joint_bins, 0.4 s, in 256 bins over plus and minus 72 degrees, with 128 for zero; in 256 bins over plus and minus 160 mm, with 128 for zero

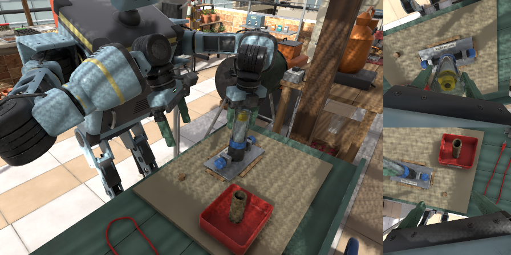R joints 113 39 -68 126 -96 99 61, 432 -122 211, 30 13 -94, 39 -92 0, 110. L joints 119 27 -86 97 -84 96 -140, 497 100 161, 0 0 -100, 50 86 0, 69. Torso joints 431. Base. Camera 806 -527 566, -53 65 -53, 76 65 4

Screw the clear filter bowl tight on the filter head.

128 128 128 128 128 128 128 254 130 128 129 127 130 130 128 180 128 128 128 128
